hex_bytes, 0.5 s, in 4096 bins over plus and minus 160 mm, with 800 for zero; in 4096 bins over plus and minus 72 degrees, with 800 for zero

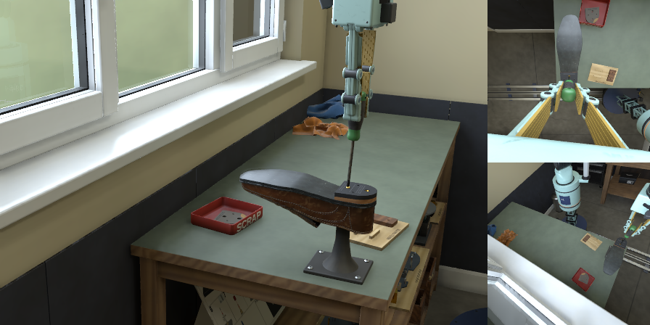R 233 285 1263, 1 100 -1, 51 0 86, 31. Base. Camera 1429, 1 31 95, 100 -2 0

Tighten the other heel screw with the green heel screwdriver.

8017FF83F800800800FFC800800800
